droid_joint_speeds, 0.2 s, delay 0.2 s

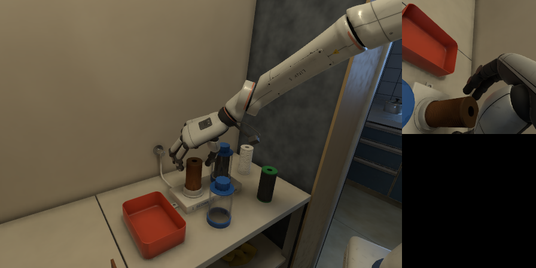R joints 14 12 116 52 31 -127, 657 -66 952, 30 -26 -92, 67 75 0, 74, tips 21 18 177, 34 114 178, 9 114 178, -14 57 94, -30 56 84. Torso joints 496. Base. Camera 271 488 1326, 51 -78 -37, -82 -57 6

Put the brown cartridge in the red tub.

[0.00, 0.01, -0.01, 0.01, 0.00, -0.01, 0.46, 0.000, 0.000, 0.000, 0.000, 0.000, 0.000, 0.000, 0.000, 0.000, 0.000, 0.000, 0.000, 0.000, 0.000, 0.000, 0.000, 0.000, 0.000, 0.00]
